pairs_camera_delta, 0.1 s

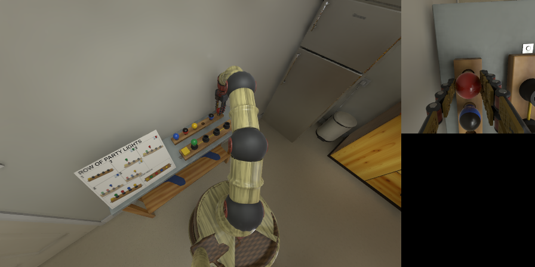R 147 -189 1145, -1 56 83, 59 67 -45, 42. Camera 923, 0 -56 -83

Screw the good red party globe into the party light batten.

position x=-4 y=-11 z=-34 rotation rx=+0.2 ry=-1.7 rz=-3.3 grip=-4
